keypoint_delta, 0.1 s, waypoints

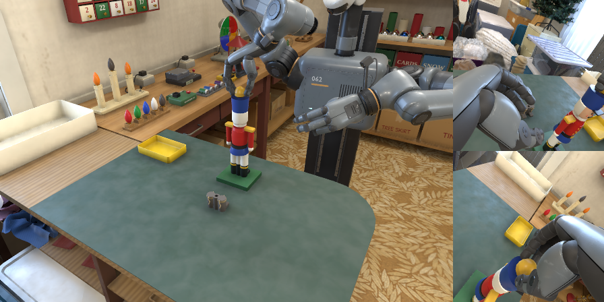R 32 310 842, 0 100 -1, -88 1 47, 22, tips 16 27 123, 25 65 125, 6 66 125, -14 43 56. L 196 358 755, -66 53 54, 64 1 77, 36, tips 17 -20 123, 26 -73 125, 6 -73 124, -13 -41 66. Camera 604, -1 51 86, 100 1 0

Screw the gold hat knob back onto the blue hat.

R501501500500500495498500508t500499500i500501500m500501500r500499501 L501501500495497497501497503t500501500i500501500m500500500r500500499
